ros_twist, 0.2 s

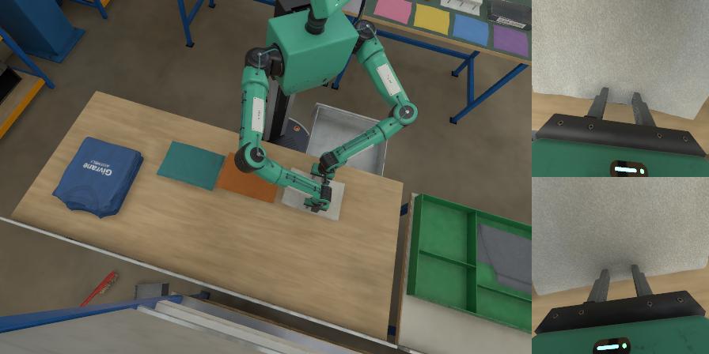R 631 -167 823, 1 0 -100, 64 76 1, 39. L 503 -66 822, 1 0 -100, -63 -77 -1, 42. Base. Camera 833 -616 2123, -31 21 -93, 40 91 8

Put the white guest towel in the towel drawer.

right_twist: {linear: {x: 0.000, y: 0.001, z: -0.016}, angular: {x: -0.02, y: 0.01, z: 0.00}}
right_gripper: {position: 0.039}
left_twist: {linear: {x: -0.001, y: 0.001, z: -0.014}, angular: {x: 0.00, y: 0.00, z: 0.00}}
left_gripper: {position: 0.042}
cmd_vel: {linear: {x: 0.000, y: 0.000}, angular: {z: 0.00}}
